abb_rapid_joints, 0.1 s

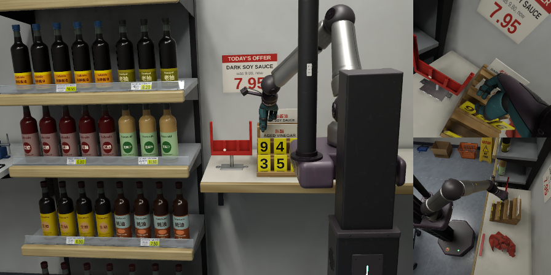R joints 2 43 41 103 -94 38 106, 569 233 191, 5 8 -100, 100 -7 4, 17, tips 15 31 124, 23 63 126, 6 63 125, -10 40 66, -22 39 59. Torso joints 791. Camera -1272 354 656, 96 6 -26, 5 -100 -4
MoveAbsJ [2.2,42.6,40.8,102.9,-94.3,37.9,106.3], vmax, fine, tool0;
g_MoveTo 17.0;
Set_thumb [15.1,31.0,124.4];
Set_index [23.5,63.0,125.7];
Set_middle [6.0,63.0,125.4];
Set_ring [-10.1,39.9,65.7];
Set_little [-21.5,39.2,59.2];
Set_torso [791.1];

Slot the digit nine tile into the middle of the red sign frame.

MoveAbsJ [2.2,42.9,40.5,103.1,-95.1,37.6,107.0], vmax, fine, tool0;
Set_thumb [15.2,30.8,124.4];
Set_index [23.4,62.9,125.7];
Set_middle [5.9,63.2,125.5];
Set_ring [-10.2,40.0,65.5];
Set_little [-21.1,38.4,59.4];
